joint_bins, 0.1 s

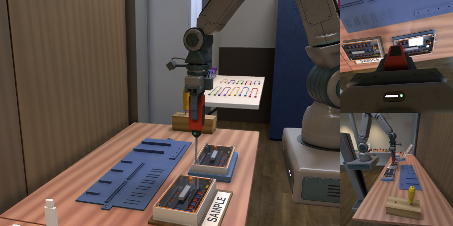R joints -20 16 -31 127 13 39 -12, 433 -52 203, 0 0 -100, -15 -99 0, 42. Torso joints 590. Base. Camera 282 1020 470, 21 -95 -24, -98 -21 0

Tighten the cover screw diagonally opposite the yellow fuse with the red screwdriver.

128 128 128 128 128 128 128 71 128 128 128 128
